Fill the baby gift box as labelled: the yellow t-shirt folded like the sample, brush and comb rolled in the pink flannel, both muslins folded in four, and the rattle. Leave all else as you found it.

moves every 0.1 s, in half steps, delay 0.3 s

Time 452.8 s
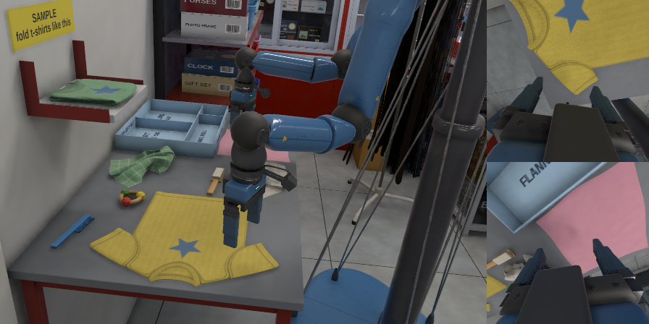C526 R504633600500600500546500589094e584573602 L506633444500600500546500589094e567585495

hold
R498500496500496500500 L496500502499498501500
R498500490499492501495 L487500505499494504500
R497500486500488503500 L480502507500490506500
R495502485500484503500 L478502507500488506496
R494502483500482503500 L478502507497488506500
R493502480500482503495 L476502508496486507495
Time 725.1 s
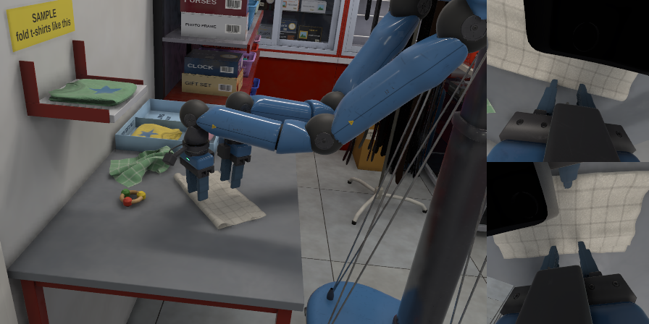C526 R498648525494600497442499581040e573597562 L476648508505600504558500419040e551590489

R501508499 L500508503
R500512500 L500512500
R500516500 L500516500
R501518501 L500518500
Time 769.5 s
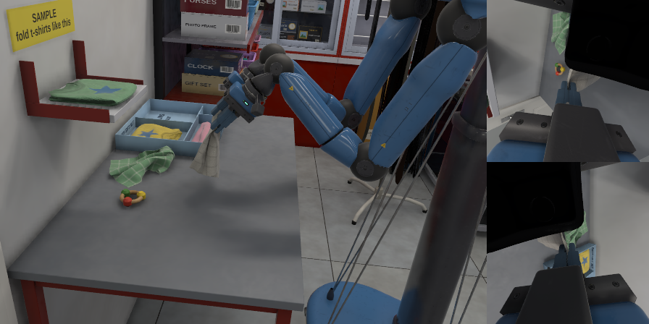C526 R483605548434574488426433495006e585606574 L485605522433574503574567505004e582607491

hold
hold
hold
hold
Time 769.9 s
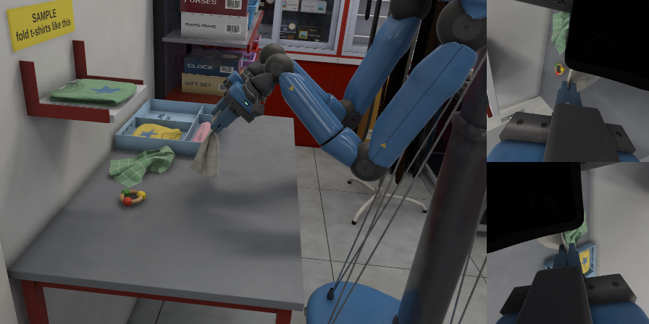C526 R483605548434574488426433495006e585606574 L485605522433574503574567505004e582607491

hold
hold
hold
hold
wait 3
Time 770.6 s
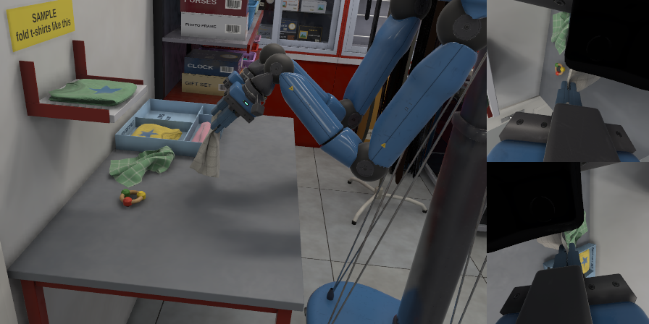C526 R483605548434574488426433495006e585606574 L485605522433574503574567505004e582607491

hold
hold
hold
hold
hold
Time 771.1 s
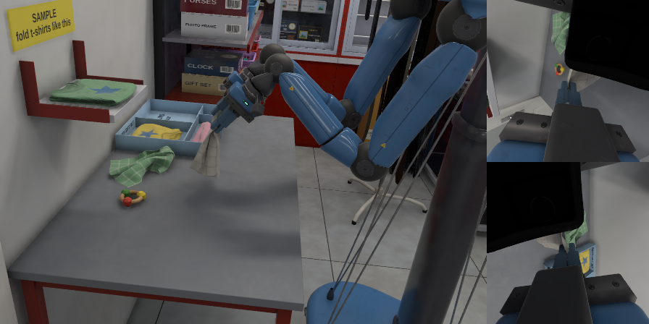C526 R483605548434574488426433495006e585606574 L485605522433574503574567505004e582607491

hold
hold
hold
hold
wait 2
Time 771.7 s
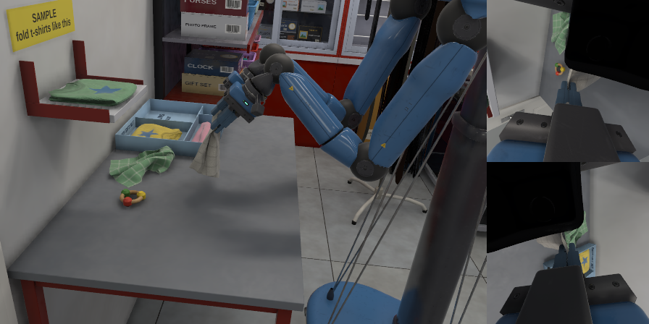C526 R483605548434574488426433495006e585606574 L485605522433574503574567505004e582607491

hold
hold
hold
R500500500503500503500
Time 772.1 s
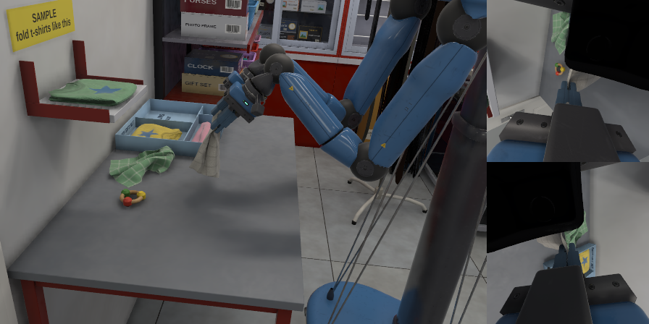C526 R483605548435575487425434496006e585606574 L485605522433574503574567505004e582607491

hold
hold
hold
hold
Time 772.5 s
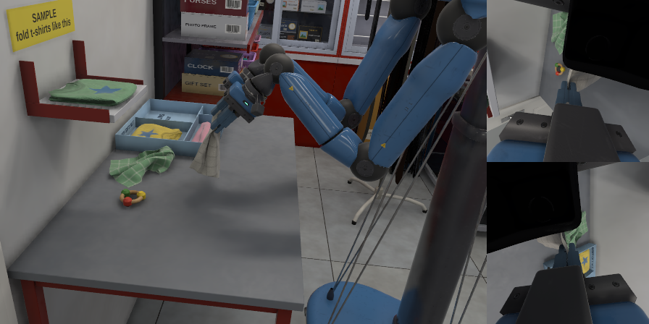C526 R483605548434574488426433495006e585606574 L485605522433574503574567505004e582607491

hold
hold
hold
hold
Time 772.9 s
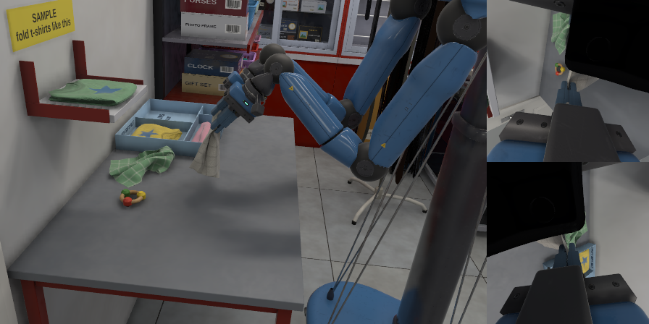C526 R483605548434574488426433495006e586606574 L485605522433574503574567505004e582607491

hold
hold
hold
hold
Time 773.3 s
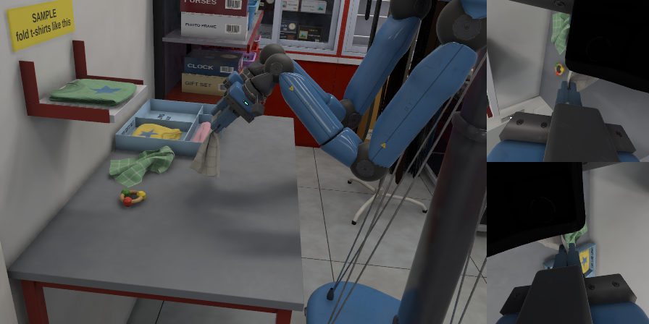C526 R483605548434574488426433495006e586606574 L485605522433574503574567505004e582607491

hold
hold
hold
hold
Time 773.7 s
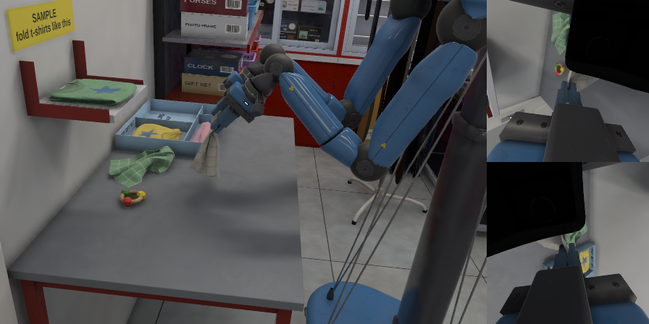C526 R483605548434574488426433495006e586606574 L485605522433574503574567505004e582607491

R501504499491502495500 L497496500493502496500
R500508497484506491500 L493492502485506492500
R499512499478510488500 L492490503480510490500
R500514497474512487500 L490492502475510488500
R501514496472512486500 L489490503472512486500
R500514494472512486500 L489488503470512486500
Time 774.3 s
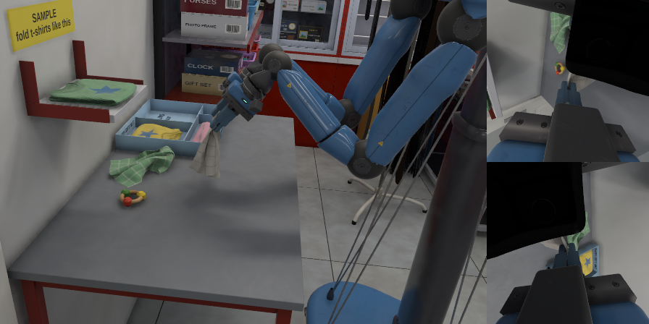C526 R483606548437576484423436503006e584606575 L484604522436577499577564497004e578605494

R500514494471510487500 L487486502470510486500
R498514496470510489500 L487488502471510487500
R498514496473508489500 L487490502473508489500
R497512494474506490500 L489492503473506491500
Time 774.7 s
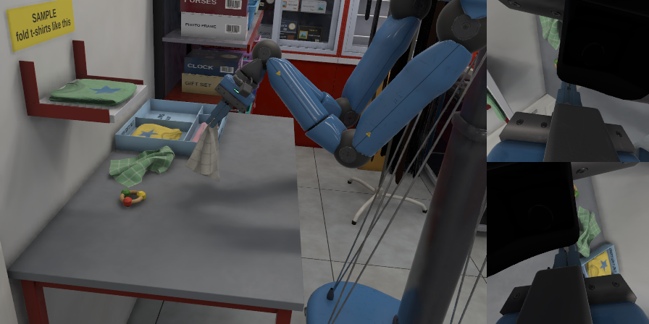C526 R483609547442578475418446520006e583605576 L481602522443581489581554479004e572601498

R497510492473504494500 L490492502474504493500
R498512490473502494500 L492494500474502496500
R497510489471500496500 L490494502473502497500
R495510487473502497500 L492494503473502497500
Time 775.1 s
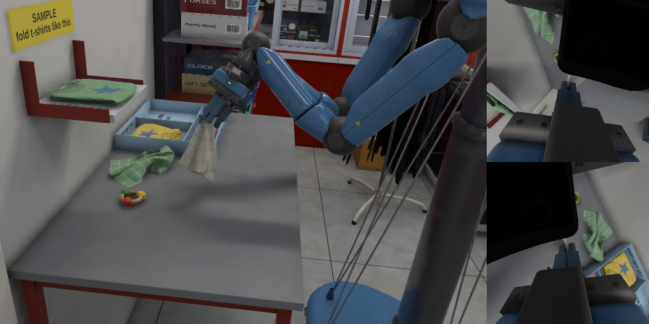C526 R482613546447575460416461537007e584606579 L478600523449582472584539462004e565595505

R495512485473502497500 L492494503473502497500
R494512483470502497500 L490494502473502497500
R494512483473502497500 L492494503473502497500
R495510485474502498500 L492494503474502498500
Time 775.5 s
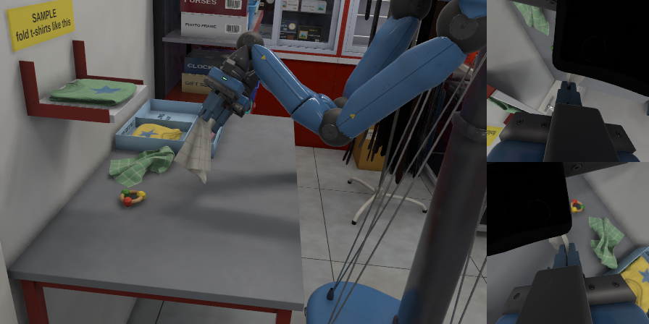C526 R481615543449568447415471545006e585606581 L476599523451577459584529455004e563593509

R495508485477502498500 L493494502476502500500
R495506487480502498500 L494494503479502500500
R495504490484502499500 L494494503484500499500
R498504493487500499500 L496496502487500499500
